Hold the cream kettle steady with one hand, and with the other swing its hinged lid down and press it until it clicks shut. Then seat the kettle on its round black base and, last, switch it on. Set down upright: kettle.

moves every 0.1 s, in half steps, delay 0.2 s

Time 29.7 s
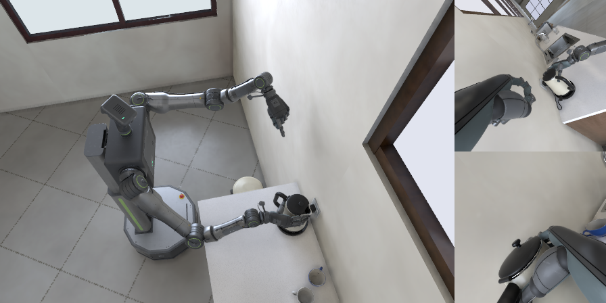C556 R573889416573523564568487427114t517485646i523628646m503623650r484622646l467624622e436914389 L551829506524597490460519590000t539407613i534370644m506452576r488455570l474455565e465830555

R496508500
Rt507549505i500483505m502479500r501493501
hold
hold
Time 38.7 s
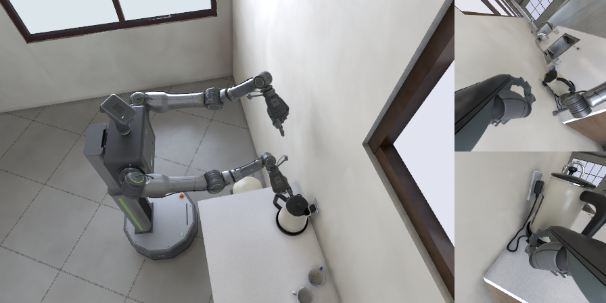C556 R570928461534594508525499403000t539593612i535631644m506548576r488545570l474544565e462885454 L551829506524597490460519589000t539407613i534370644m506452576r488455570l474455565e465830555

R496462500i499499500
R493440504
R483428519
R469430542i500501500
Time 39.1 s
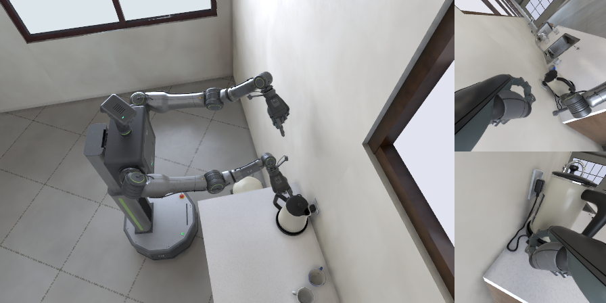C556 R570928461533594508525500403000t539593612i534630645m506548576r488545570l474544565e463885454 L551829506524597490460519590000t539407613i534370644m506452576r488455570l474455565e465830555

R459440564
R454450576
R456458575
R464466561
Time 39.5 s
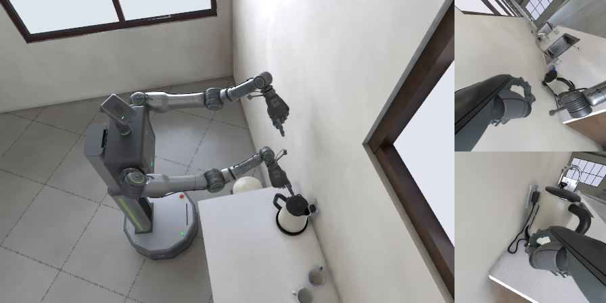C556 R566917466533594508525500403000t539593612i534631644m506548576r488545570l474544565e462885456 L551829506524597490460519590000t539407613i534370644m506452576r488455570l474455565e465830555

R473478541
hold
R492494507
R496496500
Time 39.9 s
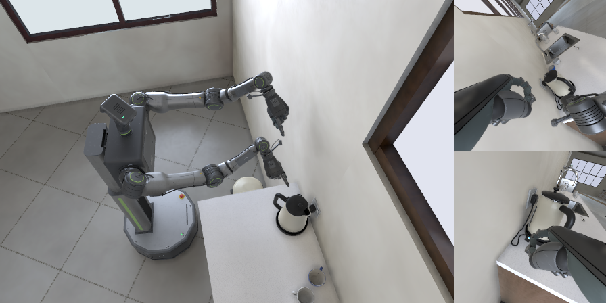C556 R560911477533594508525500403000t539593612i534631644m506548576r488545570l474544565e460885463 L551829507524597490460519589000t539407613i534370644m506452576r488455570l474455565e465830555

hold
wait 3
R495498496
hold
hold
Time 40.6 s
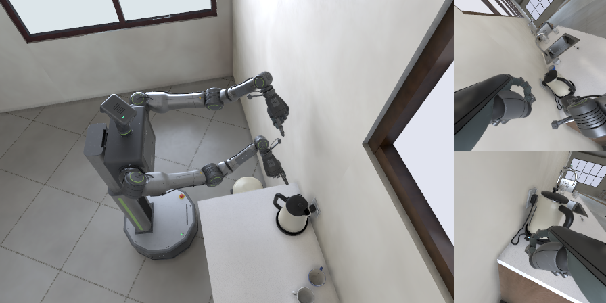C556 R560911478533594508525500403000t539593612i534631644m506548576r488545570l474544565e459884464 L551829506524597490460519589000t539407613i534370644m506452576r488455570l474455565e465830555

hold
R497498499
hold
R497498499
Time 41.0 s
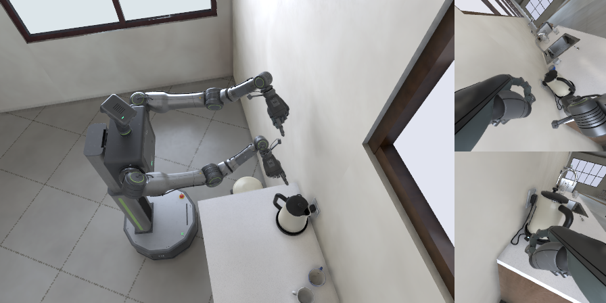C556 R560911478533594508525500403000t539593612i534631644m506548576r488545570l474544565e459885464 L551829506524597490460519589000t539407613i534370644m506452576r488455570l474455565e465830555

hold
hold
hold
hold
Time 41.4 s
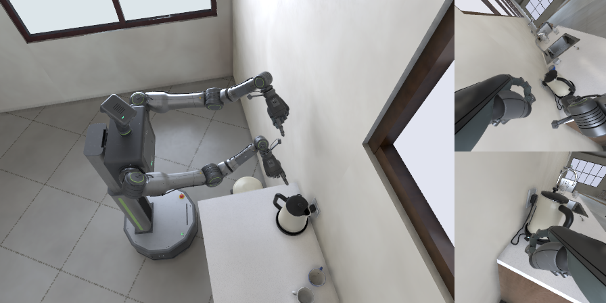C556 R560911478533594508525500403000t539593612i534631644m506548576r488545570l474544565e459885464 L551829506524597490460519589000t539407613i534370644m506452576r488455570l474455565e465830555

hold
hold
hold
hold
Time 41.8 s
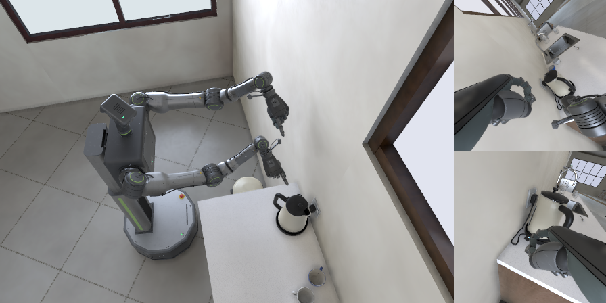C556 R560911478533594508525500403000t539593612i534631644m506548576r488545570l474544565e459885464 L551829506524597490460519589000t539407613i534370644m506452576r488455570l474455565e465830555

done
